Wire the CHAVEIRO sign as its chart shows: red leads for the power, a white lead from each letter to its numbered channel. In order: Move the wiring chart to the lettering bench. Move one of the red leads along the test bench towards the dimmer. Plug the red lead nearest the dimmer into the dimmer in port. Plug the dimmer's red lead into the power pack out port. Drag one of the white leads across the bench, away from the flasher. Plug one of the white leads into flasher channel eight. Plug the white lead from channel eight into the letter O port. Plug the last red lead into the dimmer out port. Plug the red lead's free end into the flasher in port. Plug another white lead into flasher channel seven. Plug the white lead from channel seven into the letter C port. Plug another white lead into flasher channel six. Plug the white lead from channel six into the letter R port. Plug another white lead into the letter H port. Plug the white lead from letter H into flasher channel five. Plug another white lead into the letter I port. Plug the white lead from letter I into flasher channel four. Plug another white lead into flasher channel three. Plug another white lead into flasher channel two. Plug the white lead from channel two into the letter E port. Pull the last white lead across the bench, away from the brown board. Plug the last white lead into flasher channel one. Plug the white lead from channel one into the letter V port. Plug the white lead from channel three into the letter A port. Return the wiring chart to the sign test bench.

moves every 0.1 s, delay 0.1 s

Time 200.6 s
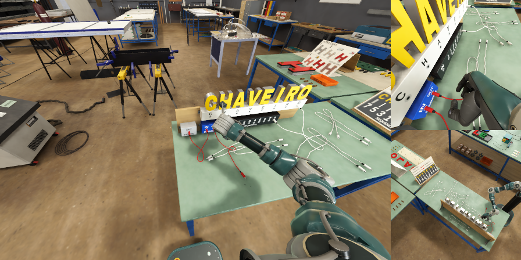C545 R532641381466579551594530516010t518529607i517566608m506544574r490540566l479539559e582604292 E489546

R494525515502501500500
R496515508
R498505501501500500500
hold
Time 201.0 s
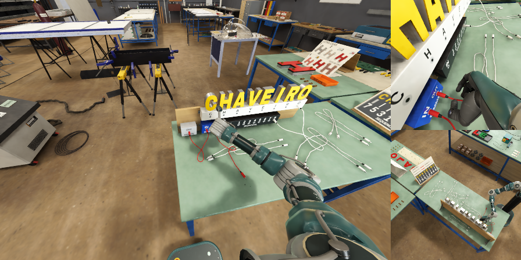C545 R530650387467577554594530515010t518529607i517566608m506544574r490540566l479539559e576608294 E489546

hold
R499504507501501500500
R498510514501502500500
R496512516501503500500
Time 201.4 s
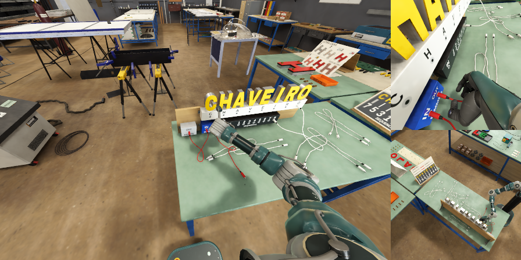C545 R530651389467577555594530515010t518529607i517566608m506544574r490540566l479539559e575608294 E489546

R496511514
R495510511501501500500
R496509508501501500500
R496508506e492500505
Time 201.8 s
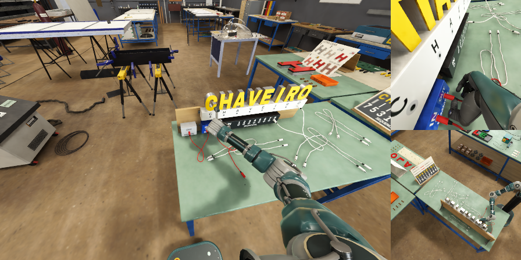C545 R529656395468576556595530513010t518529607i517566608m506544574r490540566l479539559e569610297 E489546

R496506504e494499505
R498503502
hold
hold
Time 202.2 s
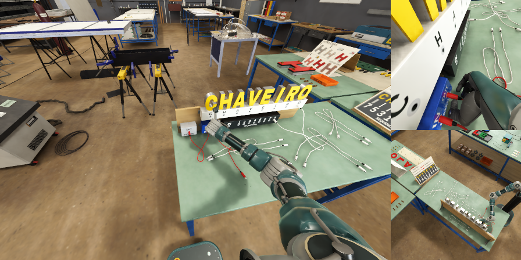C545 R528659397469576557595530512010t518529607i517566608m506544574r490540566l479539559e567609299 E489546

hold
Rt500504500i501495500
hold
R499499499t500504500i501495500
Rt500499500i500495500
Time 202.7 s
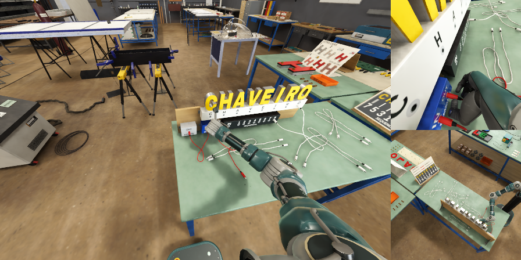C545 R528659397469576557595530512006t518531607i518562608m506544574r490540566l479539559e567609299 E489546

Rt500497500i500495500
Ri500495500
Ri501495500
Ri501495500
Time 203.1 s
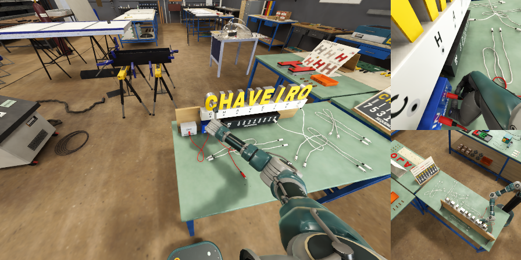C545 R528659397469576557595530512005t518530607i518557608m506544574r490540566l479539559e566609299 E489546

Rt500501499i500499499
Rt500505498i500497497m500500499r500500499l500500499
Rt501508497i501495496m500500497r500500497l500500497
Rt501505499i501496498l501500497
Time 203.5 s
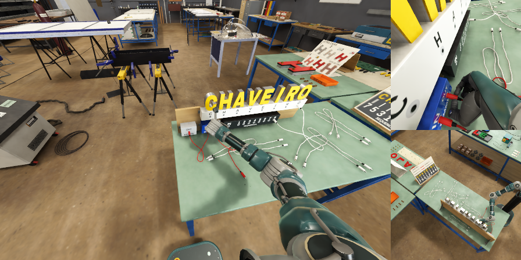C545 R528659397469576557595530512003t517531606i519554608m506544574r490540566l479539559e566609299 E489546

R499499499499499500500m500500497r500500497
R500499500498497499500m500500497r500500497l501501498
R500499501498497499500m500500497l500500498
R500499500m500500497r500500497l500500498
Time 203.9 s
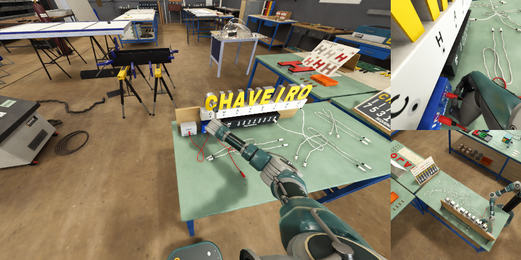C545 R528659397468577555595530514001t518533606i519555608m506544570r490540562l479539556e567609299 E489546

Rt500503498i501494497m500500497r500500497l500500498
Rt500504497m500500497l500501498
R499499500t500505497i501493496m500500497r500501498l500501498
R499499500499500500500t501511494i502488492m500501498l500501499
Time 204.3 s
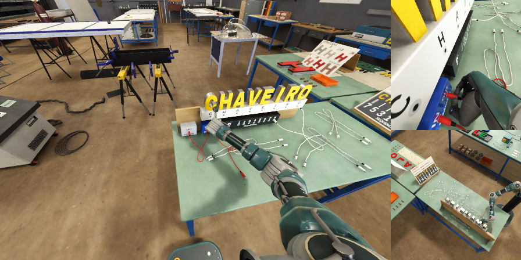C545 R528659397468578554594529515001t518534606i519555608m506544566r490540559l479540553e567609299 E489546

R499499500498500500500t502517489i504481487l500501499
Rt503520487i505479484m500501499r499501499l500501499
R499498500t502521487i504478484
Rt503522486m500500499r500501499l500501499
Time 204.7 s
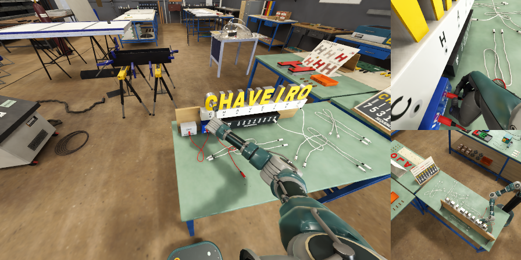C545 R528659398467579552594530514001t518534606i519555608m506545564r490541558l478541552e566609300 E489546

Rr500501499
R499498499i505478483m500500499
hold
hold
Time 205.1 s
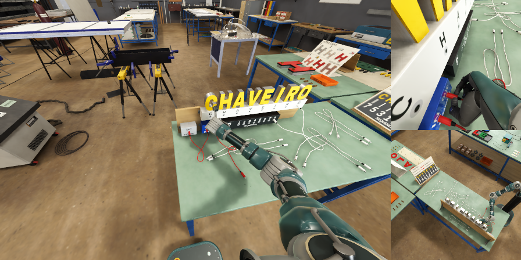C545 R528658397467579552594530514001t518534607i519555609m507545563r490542557l478542551e567608300 E489546

R498499501t502521486i505479483r500501499
R498499502t502522485i505478482
R497499504
R497499505
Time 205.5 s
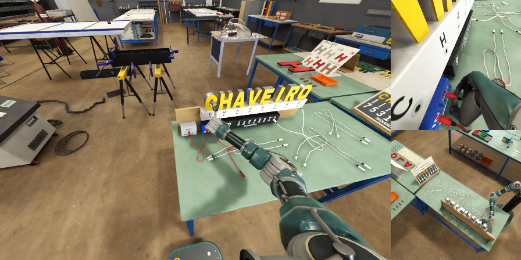C545 R528658398468579552594530514001t518534607i519555609m507545563r490543556l478542551e566608300 E489546

R497499507
R496499508
hold
hold
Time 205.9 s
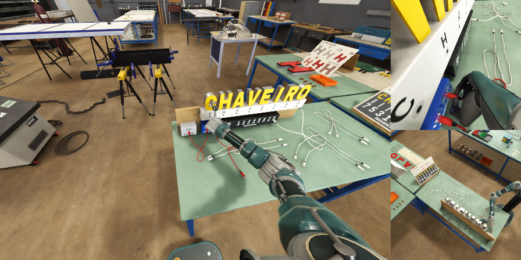C545 R528658399468579552595530514001t516535606i519555609m507545563r490543556l478542551e565608302 E489546

hold
R498499504
R499499502
R499499500
R500499498t503516490i504482487
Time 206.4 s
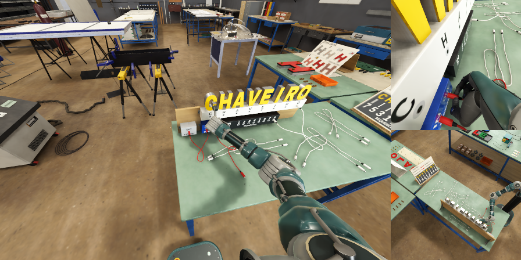C545 R528658399468579552594530514001t516535606i519555609m507545563r490543556l478542551e565608301 E489546

Rt501506497i501493496
R499499498t500499500i500501500
Rt500498500
Rt500497500i500502500
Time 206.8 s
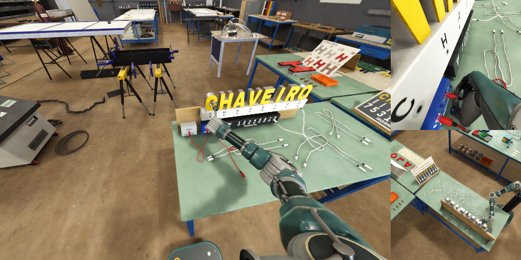C545 R528658398467579552594530514001t516534606i518556610m507545563r490543556l478542551e566609300 E489546

Rt500497500i500503500
Rt500495500i499507499m500499502r500499501l500499501
Rt501495501i499509499m500499506r500499502l500500503
Rt501498500i499506499m500498507r500498506l500499504
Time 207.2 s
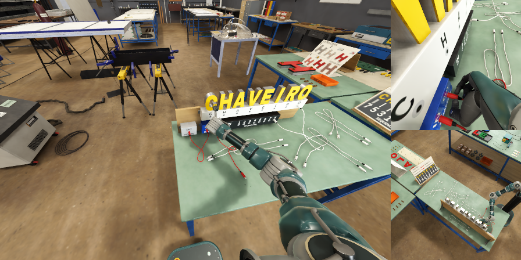C545 R528658397467579552594530514007t516531606i518559609m507545563r490543556l478542551e566609299 E489546

Rm500499507r500499504l501497504
Rt501501499m500500506r500499507l501498505
R500499498t501501500r500499505l500500503
Rl500500503
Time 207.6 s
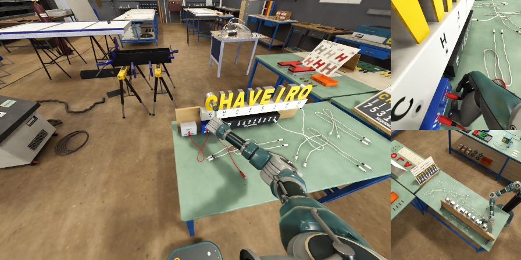C545 R528658397467579552594530514011t517528606i517565608m507543572r490541562l478539556e566609299 E489546

hold
R500497496r500500501
R502488489m500500501l501500501
R504479480
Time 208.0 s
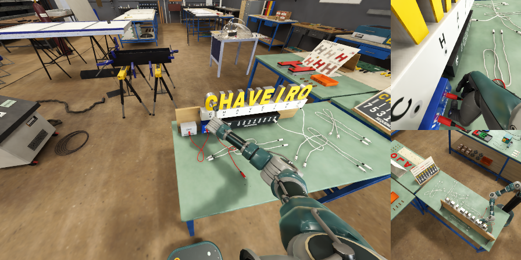C545 R529658397467579552594530514011t517529607i517565608m507543574r490540566l478539559e567609299 E489546

R504474473e522493491
R503473469e523492491
R501473467e521493490
R500474465e520494489
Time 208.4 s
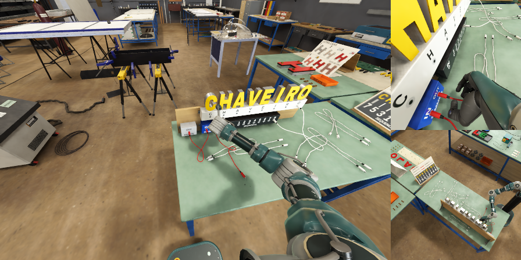C545 R530648387468579553594530514010t517529607i517565608m507543574r490540566l479539559e576606295 E489546

R500475464
R501477463
R502480463
R502485466
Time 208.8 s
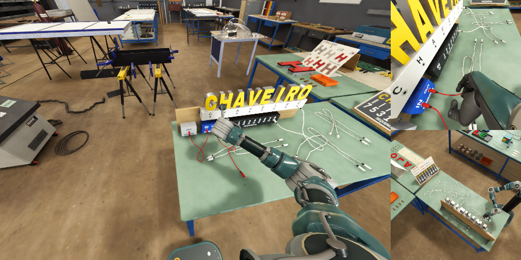C545 R531637372468578553594530514010t517529607i517565608m507543574r490540566l479539559e584604290 E489546

R501491479499500499500
hold
hold
hold
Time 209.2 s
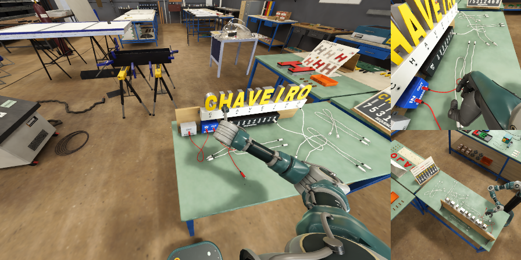C545 R531633363468579552595529514010t517529607i517565608m507543574r490540566l479539559e588603287 E489546

hold
R500500498500499500500
R500502498499498499500
R500504498497497498500
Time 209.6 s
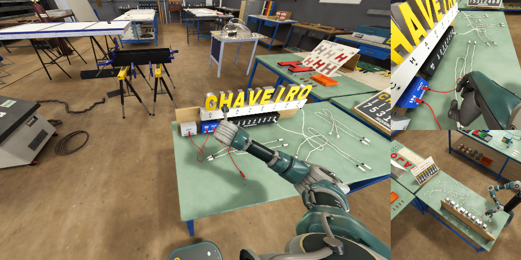C545 R531633363468579552595529514010t517529607i517565608m507543574r490540566l479539559e588603287 E489546

R499506498495496497500
R500508497494494496500
R500510496492492495500
R501512495490490494500
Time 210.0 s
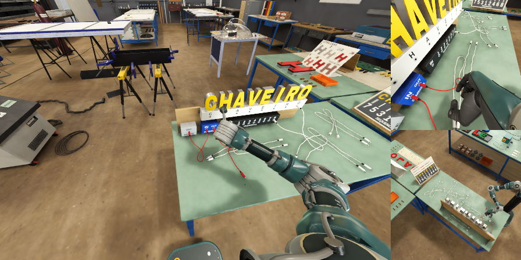C545 R532636362468584544595527518010t517529607i517565608m507543574r490540566l479539559e588603287 E489546

R501514494489489494500
R502515493487487494500e499500501
R502516492486485493500e498501501
R502517491485484493500e498500502
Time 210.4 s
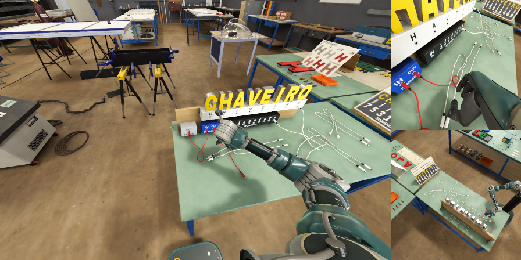C545 R533643359469592524593523530010t517529607i517565608m507543574r490540566l479539559e588602288 E489546

R503517490483482494500e499498503
R504517488482481495500e499498503
R505517487481479496500e499499503
R505516486480477497500e498499503
